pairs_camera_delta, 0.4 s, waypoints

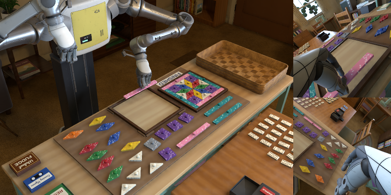R -316 -155 1274, -26 58 77, 65 70 -31, 11, tips 17 31 122, 18 70 123, 7 47 80, -10 44 71. L -30 -58 1782, -8 86 51, -42 -49 76, 0, tips 18 -39 123, 19 -61 124, 7 -47 74, -11 -44 66. Base. Camera 1092, 0 -80 -60

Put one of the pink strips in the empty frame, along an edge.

R: position x=-1 y=+1 z=+0 grip=+1 thumb thumb_x=+0 thumb_y=+0 thumb_z=+0 index index_x=-1 index_y=+0 index_z=+0 middle middle_x=+0 middle_y=+0 middle_z=+0 ring ring_x=+0 ring_y=+0 ring_z=+0 | L: position x=-51 y=+36 z=-32 rotation rx=-0.5 ry=-0.3 rz=+0.4 grip=+1 thumb thumb_x=+0 thumb_y=-4 thumb_z=-1 index index_x=+0 index_y=+3 index_z=-2 middle middle_x=+0 middle_y=+0 middle_z=+0 ring ring_x=+0 ring_y=+0 ring_z=+0 | base forward=+0 left=+0 turn_left=+0.0
